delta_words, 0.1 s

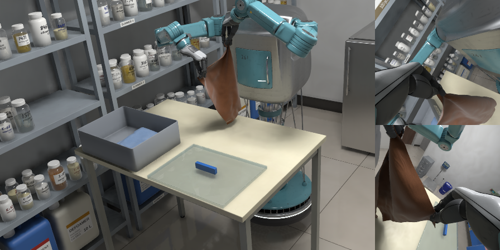R -11 646 1790, 9 100 -1, 72 -7 -69, 0, tips 16 42 125, 23 51 126, 4 44 124. L 119 551 1900, -19 98 -1, 49 9 -87, 0, tips 8 -53 121, 20 -38 121, 6 -58 131. Base. Camera 953, -5 44 90, 99 12 0

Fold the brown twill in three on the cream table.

R up 13 near 12 tipnear 3 ccw 1 tipleft 4 open 1t503533484i495477488m502492496 L right 3 down 6 near 1 tipnear 2 ccw 4t510480490i499509495m499521489 B500500500
